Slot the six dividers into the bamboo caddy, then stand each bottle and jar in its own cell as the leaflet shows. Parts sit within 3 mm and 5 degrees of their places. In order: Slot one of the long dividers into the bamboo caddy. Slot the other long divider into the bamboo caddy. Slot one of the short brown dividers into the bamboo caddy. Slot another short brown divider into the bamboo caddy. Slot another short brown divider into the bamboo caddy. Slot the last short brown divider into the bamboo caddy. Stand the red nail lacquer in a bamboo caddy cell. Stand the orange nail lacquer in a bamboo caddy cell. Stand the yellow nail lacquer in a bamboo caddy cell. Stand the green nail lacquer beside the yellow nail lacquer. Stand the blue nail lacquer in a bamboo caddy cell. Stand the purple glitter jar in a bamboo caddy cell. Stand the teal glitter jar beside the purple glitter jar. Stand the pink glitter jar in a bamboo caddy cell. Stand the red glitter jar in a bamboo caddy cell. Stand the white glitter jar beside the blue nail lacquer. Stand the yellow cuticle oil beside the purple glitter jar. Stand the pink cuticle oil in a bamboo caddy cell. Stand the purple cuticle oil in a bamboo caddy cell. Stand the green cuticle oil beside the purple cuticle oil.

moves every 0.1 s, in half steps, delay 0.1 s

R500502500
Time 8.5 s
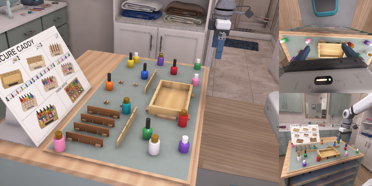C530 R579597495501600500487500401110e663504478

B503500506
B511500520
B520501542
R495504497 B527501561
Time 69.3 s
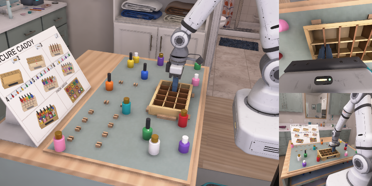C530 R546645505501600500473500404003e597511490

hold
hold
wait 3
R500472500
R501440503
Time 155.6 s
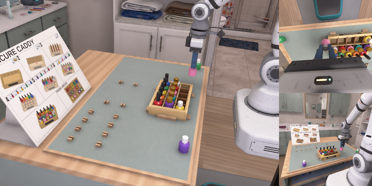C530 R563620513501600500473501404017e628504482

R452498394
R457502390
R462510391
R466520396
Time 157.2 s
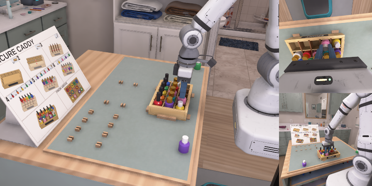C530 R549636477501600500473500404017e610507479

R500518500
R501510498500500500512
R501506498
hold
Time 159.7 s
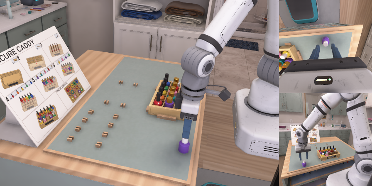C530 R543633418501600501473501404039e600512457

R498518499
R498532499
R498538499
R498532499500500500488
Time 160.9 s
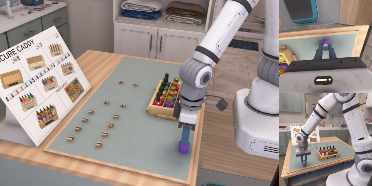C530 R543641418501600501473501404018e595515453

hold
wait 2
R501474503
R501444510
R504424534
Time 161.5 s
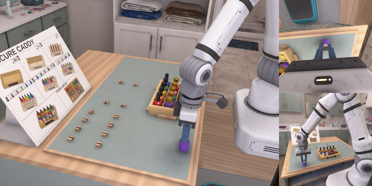C530 R543637418501600501473501404017e596514454

R508424560
R511438584
R516458599
R516476606
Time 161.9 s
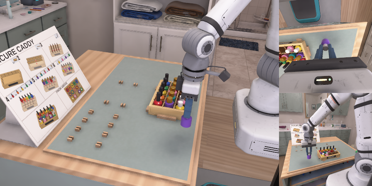C530 R545623432501600500473500404017e608508465

R515486608
R515492611
R515496611
R515498611
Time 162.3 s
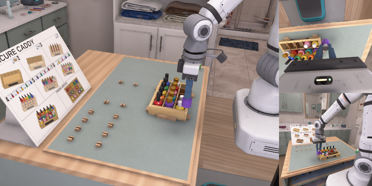C530 R548619454501600499473500404017e618505474

R515500611
R514502613
R514506613
R515514611
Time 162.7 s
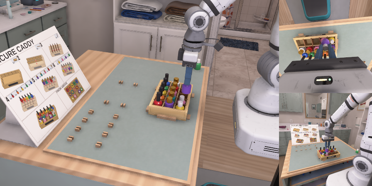C530 R552619477501600499473499404017e624504479

R514520605
R511530581
R506536552
R502528523
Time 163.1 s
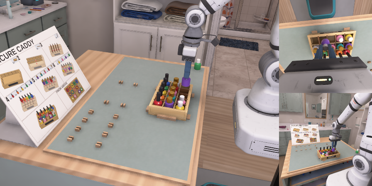C530 R554623495501600499473499404017e624504481

R500512507
hold
hold
R500526500
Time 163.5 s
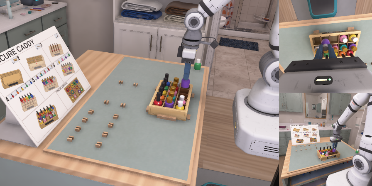C530 R555625497501600500473500404017e621505482

R500548500
R499556502
R499550502
R502538501
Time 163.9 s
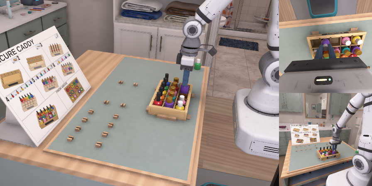C530 R554634497501600500473500404017e615506484

R501528498
R500518500
R500512500500500500511
hold
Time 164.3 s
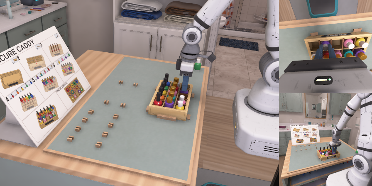C530 R555639497501600500473500404017e609507485

R500504500
hold
hold
hold
R499470502
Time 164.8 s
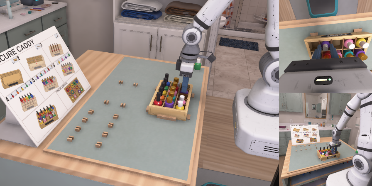C530 R555639497501600500473500404028e609507485

R503438507
R513418528
R522422553500500500510
R528442581
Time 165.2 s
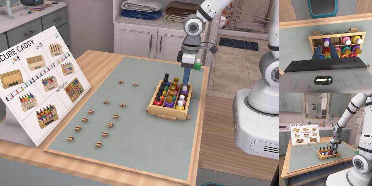C530 R556628499501600500473500404028e619505483

R538468599
R541490609
R543502610
R541510609
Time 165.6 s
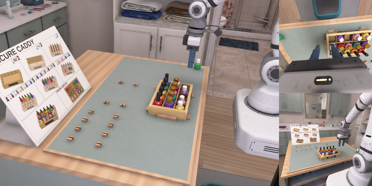C530 R562619518500600499473499404038e627504483

R541514609
R541516611
R541518611
R541518611
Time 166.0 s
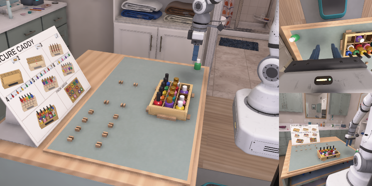C530 R571621540500600498473499404038e623505490

R541522609
R541528609
R540536603
R532544581
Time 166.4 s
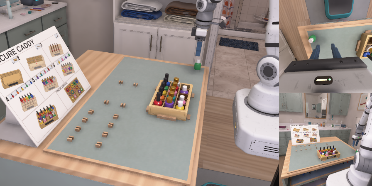C530 R579625562500600498473498404038e618508502

R521548555
R510534528
hold
hold
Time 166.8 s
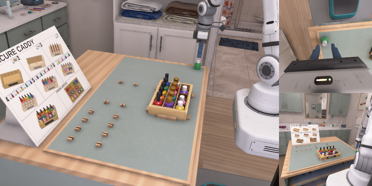C530 R584632574500600499473499404038e615512514

hold
R500518500
R499532502
R500536500
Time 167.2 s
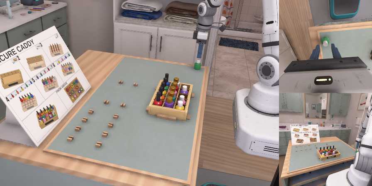C530 R584633575500600499473499404038e615512515

R500532500500500500489
R500526500
R499518502
R500510500
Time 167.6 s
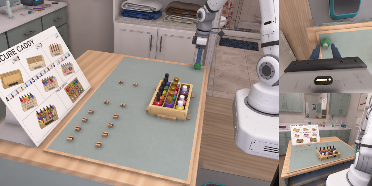C530 R584640575500600499473499404038e613514519

hold
hold
R500502500500500500472
hold
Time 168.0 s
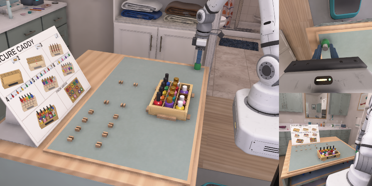C530 R584641575500600499473499404027e613514519

hold
hold
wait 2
R499472497
R495440489
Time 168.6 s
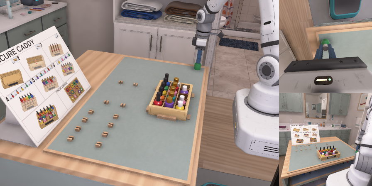C530 R584641575500600499473499404017e613514519

R485422464
R477426437
R467444416
R461464403
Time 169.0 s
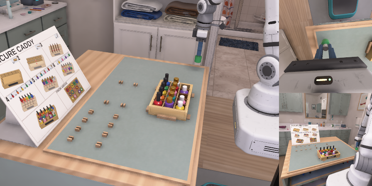C530 R581627568500600500473500404017e617509507

R459484396
R458494393
R458500393
R458502393
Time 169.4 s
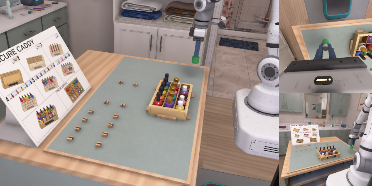C530 R573621547501600500473500404017e621505493

R458506393
R458508393
R458510393
R460514397
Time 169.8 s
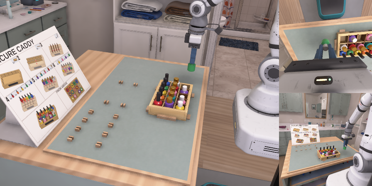C530 R565621526501600500473500404017e624504486

R467520416
R476524441
R487518470
hold
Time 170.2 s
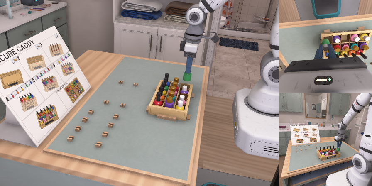C530 R558624508501600500473500404017e622504484

hold
hold
R500524500
R501546498
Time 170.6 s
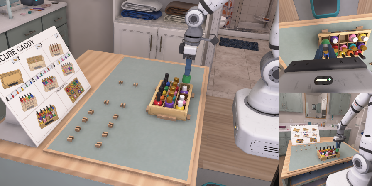C530 R557625507501600499473500404017e621505484

R499556497
R498550499
R500538500
R502528501
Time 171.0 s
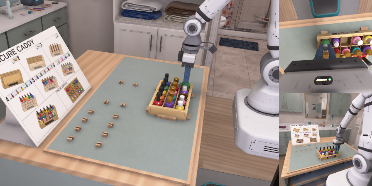C530 R557635507501600499473500404017e613506487

R502518501
R500512500500500500511
hold
hold
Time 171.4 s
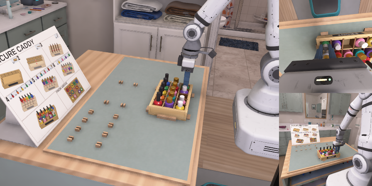C530 R558639507501600499473500404018e610507488

R500502500
hold
hold
hold
R500474500
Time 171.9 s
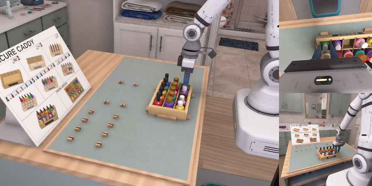C530 R558639507501600499473500404028e610507488

R500442500500500500540
R501414498500500500540
R501404498500500500540
R503398499500500500534
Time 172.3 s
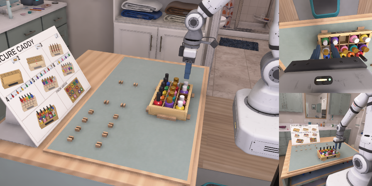C530 R557625507501600500473500404040e619505485

R511398498
R530404491
R548416486
R563442481
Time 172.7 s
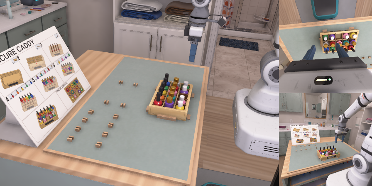C530 R561605506500600500473500404069e636504478

R566470484
R544490488
hold
hold
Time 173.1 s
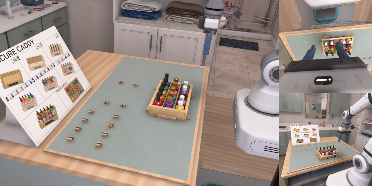C530 R572598503500600500473500404069e652506472

hold
hold
hold
hold
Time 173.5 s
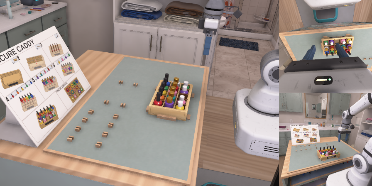C530 R572598503501600500473500404069e652506472

hold
hold
hold
hold
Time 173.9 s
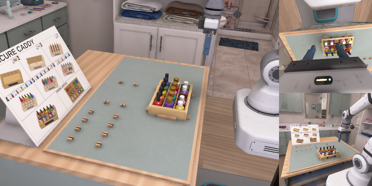C530 R572598503501600500473500404069e652506472

hold
hold
